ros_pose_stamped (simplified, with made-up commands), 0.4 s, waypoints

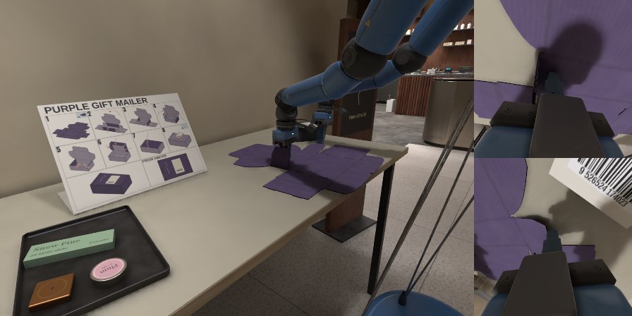R 564 -239 28, -2 20 -98, 9 -98 -20, 0. L 538 52 15, 0 1 -100, 9 -100 -1, 0. Base. Camera -7 816 335, 69 -66 -31, -70 -71 -3
right_pose: {position: {x: 0.5639, y: -0.2394, z: 0.0284}, orientation: {x: -0.994, y: -0.044, z: 0.004, w: 0.100}}
right_gripper: {position: 0.0000}
left_pose: {position: {x: 0.5380, y: 0.0517, z: 0.0149}, orientation: {x: -0.999, y: -0.045, z: 0.000, w: 0.003}}
left_gripper: {position: 0.0000}
base: {forward: 0.0000, left: 0.0000, turn_left: 0.000}

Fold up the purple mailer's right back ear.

right_pose: {position: {x: 0.5624, y: -0.1915, z: 0.0580}, orientation: {x: -0.983, y: -0.042, z: 0.008, w: 0.180}}
left_pose: {position: {x: 0.5370, y: 0.0527, z: 0.0081}, orientation: {x: -0.999, y: -0.045, z: 0.001, w: 0.002}}
left_gripper: {position: 0.0001}
base: {forward: -0.0001, left: 0.0001, turn_left: 0.000}
